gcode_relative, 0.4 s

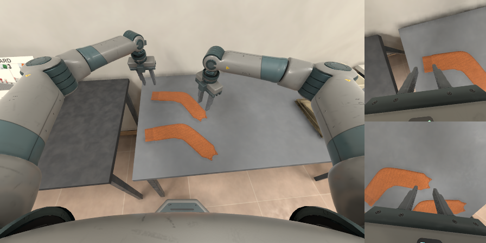R 633 -113 914, 4 2 -100, -83 -56 -4, 52. L 806 193 913, 16 -6 -98, -2 -100 5, 49. Base. Head 0 54. Camera 129 0 1470, 58 0 -82, 0 -100 0

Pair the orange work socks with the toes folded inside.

T1 G91 G1 X0.4 Y0.0 Z-56.6 A0.5 B-0.2 C-1.6 S52.0
T2 G91 G1 X-0.6 Y-4.9 Z-57.0 A0.0 B1.3 C0.7 S46.4
